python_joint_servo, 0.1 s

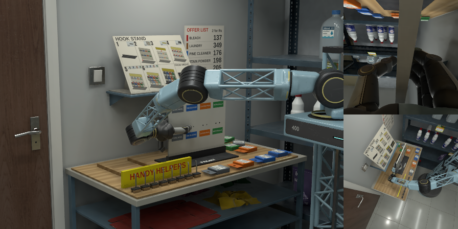R joints 39 86 -44 60 -32 86 36, 206 -753 180, -99 -11 -1, 11 -99 0, 11, tips 0 -21 174, 30 13 178, 0 13 178, -30 13 177. Torso joints 619. Base. Camera 1482 1242 658, -51 -84 -17, -86 52 0
arm.servo_j([0.680, 1.510, -0.775, 1.055, -0.561, 1.502, 0.637])
arm.gripper.move(0.011)
arm.move_thumb(0.000, -0.021, 0.174)
arm.move_index(0.030, 0.013, 0.178)
arm.move_middle(0.000, 0.013, 0.178)
arm.move_ring(-0.030, 0.013, 0.177)
torso.move(0.619)
base.move(0.000, 0.000, 0.000)

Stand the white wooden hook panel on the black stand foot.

arm.servo_j([0.681, 1.509, -0.775, 1.054, -0.560, 1.503, 0.636])
arm.gripper.move(0.039)
arm.move_thumb(0.000, -0.033, 0.175)
arm.move_index(0.030, 0.031, 0.177)
arm.move_middle(0.000, 0.029, 0.177)
arm.move_ring(-0.030, 0.028, 0.178)
